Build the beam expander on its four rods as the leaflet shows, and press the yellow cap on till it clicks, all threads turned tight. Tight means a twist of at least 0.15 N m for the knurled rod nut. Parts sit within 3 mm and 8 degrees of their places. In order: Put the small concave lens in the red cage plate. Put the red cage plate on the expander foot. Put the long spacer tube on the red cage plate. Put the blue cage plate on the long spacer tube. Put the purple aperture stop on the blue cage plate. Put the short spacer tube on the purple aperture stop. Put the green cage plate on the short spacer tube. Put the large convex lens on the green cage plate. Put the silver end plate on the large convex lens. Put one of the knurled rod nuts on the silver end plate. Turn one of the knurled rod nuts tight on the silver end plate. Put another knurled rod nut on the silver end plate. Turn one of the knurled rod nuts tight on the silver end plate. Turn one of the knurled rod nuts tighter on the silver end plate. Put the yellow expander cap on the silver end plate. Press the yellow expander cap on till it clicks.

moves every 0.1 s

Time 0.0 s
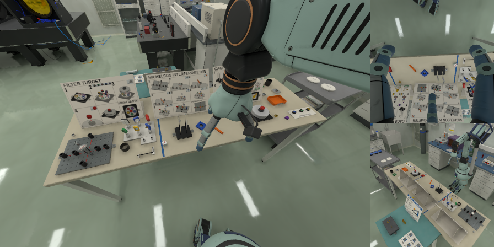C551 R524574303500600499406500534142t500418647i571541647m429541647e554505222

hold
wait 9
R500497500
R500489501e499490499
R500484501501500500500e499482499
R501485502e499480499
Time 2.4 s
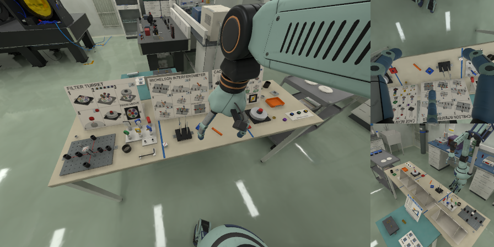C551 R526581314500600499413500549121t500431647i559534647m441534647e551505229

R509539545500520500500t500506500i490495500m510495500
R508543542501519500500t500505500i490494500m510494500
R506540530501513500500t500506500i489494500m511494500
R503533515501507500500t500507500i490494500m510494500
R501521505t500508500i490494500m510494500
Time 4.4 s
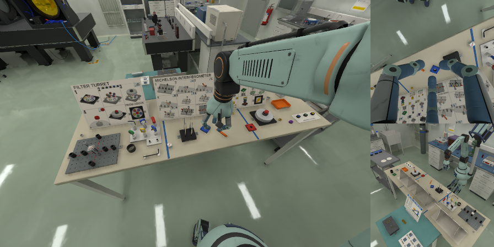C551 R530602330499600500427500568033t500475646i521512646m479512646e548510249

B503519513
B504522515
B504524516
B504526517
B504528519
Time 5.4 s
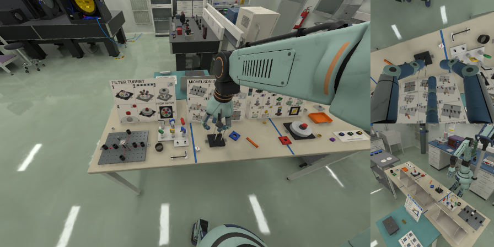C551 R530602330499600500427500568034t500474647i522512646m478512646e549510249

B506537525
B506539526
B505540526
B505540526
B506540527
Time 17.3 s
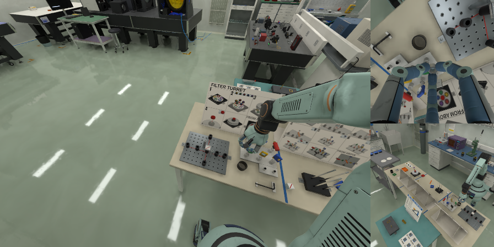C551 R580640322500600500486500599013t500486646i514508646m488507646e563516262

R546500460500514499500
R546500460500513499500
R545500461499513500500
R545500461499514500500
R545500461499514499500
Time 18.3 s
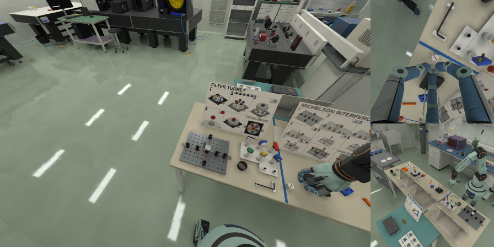C551 R628640279499600500537500593013t500486646i514508646m488507646e579514246

R543511463499512499500
R536525470499510499500
R526538479499508499500
R515538489t500507497m509494495
R506529496
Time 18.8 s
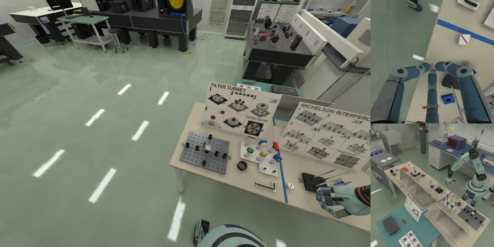C551 R644654264499600500552501585013t500486646i514508646m488507646e595521246

R501516500500500499500
hold
hold
R500500500
hold
B500498500
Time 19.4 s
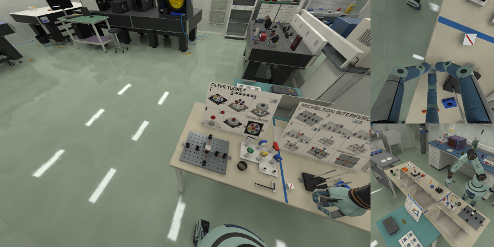C551 R644658264500600500552500585013t500486646i514507646m488507646e598523247

B500496500
B500493500
B500489500
B500486500
B500483500
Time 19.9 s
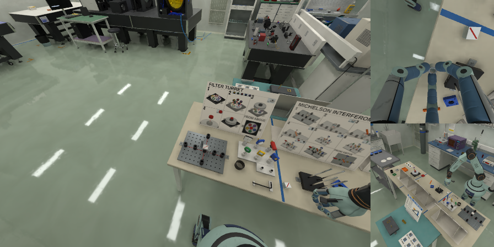C551 R644658264500600500552500585013t500486646i514507646m488507646e598523247

B500481500
B499478500
B499475500
B500472501
B500471501
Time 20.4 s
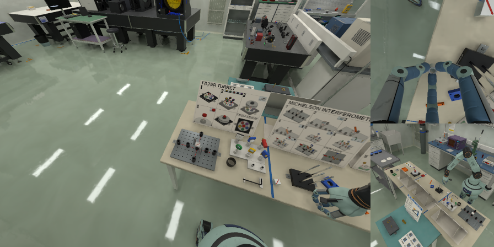C551 R644658264500600500552500585013t500486646i514507646m488507646e598523247

B500469500
B499468500
B499465500
B499463500
B500462500
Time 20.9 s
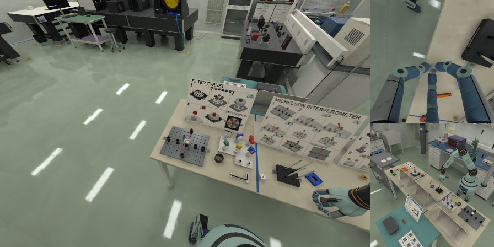C551 R644658264500600500552500585013t500486646i514507646m488507646e598523247

B500462500
B500461500
B499460501
B499460501
B499461500
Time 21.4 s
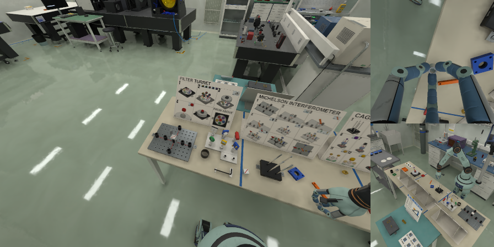C551 R644658264500600500552500585013t500486646i514507646m488507646e598523247

B500461500
B500461500
B500462500
B499463500
B499465501
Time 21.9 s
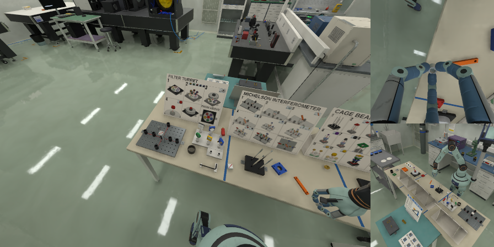C551 R644658264500600500552500585013t500486646i514507646m488507646e598523247

B499466501
B500468500
B500470500
Ri490493494m509495495 B500472500
B499474500
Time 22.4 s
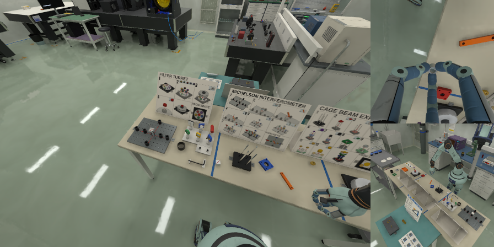C551 R644658264500600500552500585013t500486646i514507646m488507646e598523247

B499476500
B500479500
B500482500
B500485500
B500488500
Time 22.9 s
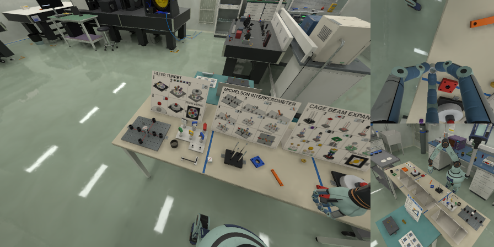C551 R644658264500600500552500585013t500486646i514507646m488507646e598523247

B500491500
B500494500
hold
hold
hold
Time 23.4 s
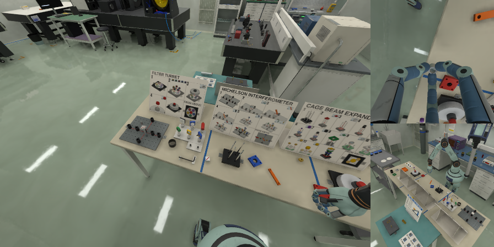C551 R644658264500600500552500585013t500486646i514507646m488507646e598523247

hold
hold
R511502505
R522503512
R533505517
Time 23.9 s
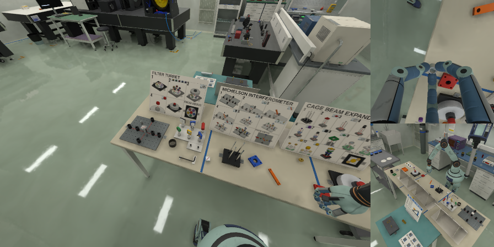C551 R649659266500600500552500585013t500486646i514507646m488507646e601525248

R540505520
R541505521
R538505520t501508497i490494495m508494496
R529505515
R519503510
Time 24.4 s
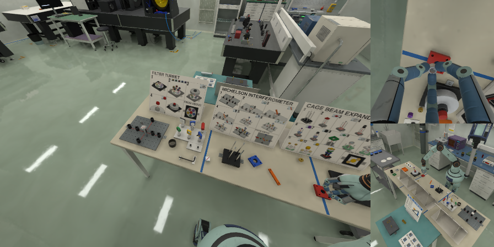C551 R669662276499600499552501585013t500486646i513507646m487507646e612537253

R510501505
Rt501508496
hold
hold
R501507502
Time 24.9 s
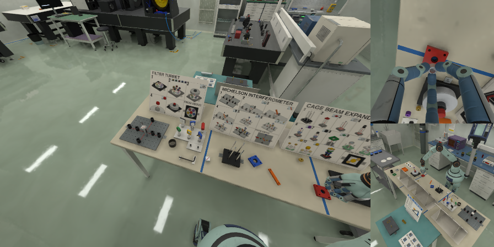C551 R671662278500600500552500585013t500486646i513507646m487507646e613539254

R501515504
R501518504
R500515502
R499509500
hold
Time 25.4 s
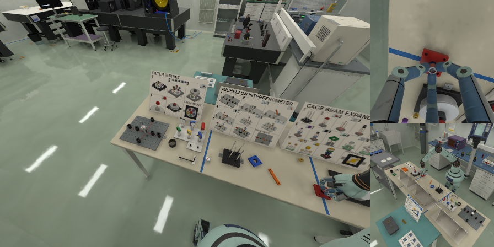C551 R672669279500600500552500585013t500486646i513507646m487507646e616543255

hold
hold
R500502500t501508496i490493495m509495495
R500504500
hold
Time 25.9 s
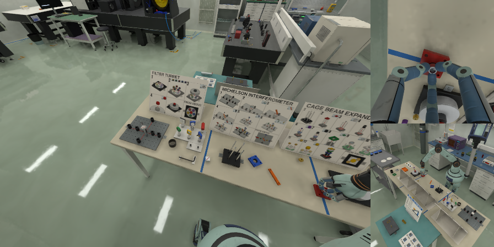C551 R671670279500600500552500585013t500486646i513507646m487507646e616544256

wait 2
R500500500
R500501500
R500502500
R500503500
R500503500
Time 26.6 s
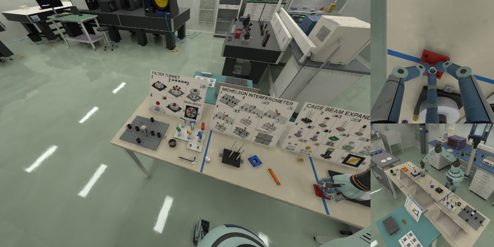C551 R671671279500600500552500585013t500486646i513507646m487507646e617544256

R500502500
R500502500
hold
R500500500
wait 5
Rt501506497i493495496m506497497
Rt500502499i498498499m502499499
Rt500499500i501501500m499501500
Rt500497500i503502500m497502500
Rt500494500i505503500m495503500
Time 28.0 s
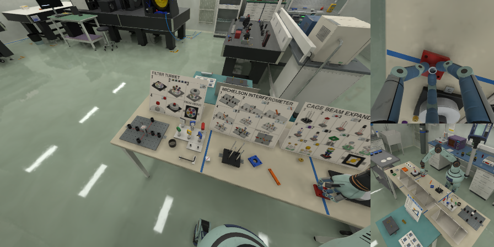C551 R671671279500600500552500585017t500484646i515509646m486508646e617544256

Rt500492500i507504500m494504500
Rt500494500i505503500
hold
hold
hold
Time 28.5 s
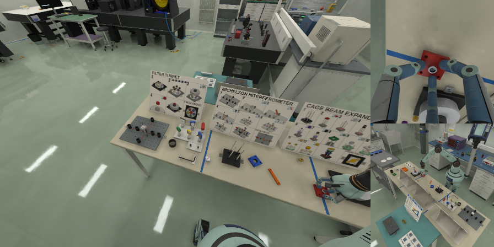C551 R671671279500600500552500585030t500477646i521512646m480512646e617544256

R500484500t500502499i498499499m502498499
R500471500500496500500t500503499i496498499m504497498
R499478500500483500500t500496500i502501500m498501500
R500493501500469500500t500483502i514508502m485509502
R501501502500462501500t500475501i522513501m477514501
